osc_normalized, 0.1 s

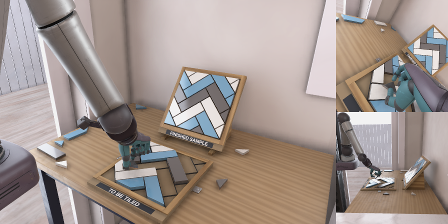R 352 -213 52, 0 0 -100, 98 20 0, 11, tips 18 28 107, 18 64 108, 6 45 66, -10 41 59, -21 41 53. Base. Camera -192 -581 501, 84 38 -40, 41 -91 0

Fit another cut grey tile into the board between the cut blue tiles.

[-0.073, -0.089, -0.017, -0.003, 0.002, -0.120, 0.82, 0.000, 0.000, 0.000, 0.000, 0.000, 0.000, 0.000, 0.000, 0.000, 0.000, 0.000, 0.000, 0.000, 0.000, 0.000, 0.000, 0.000, 0.000]
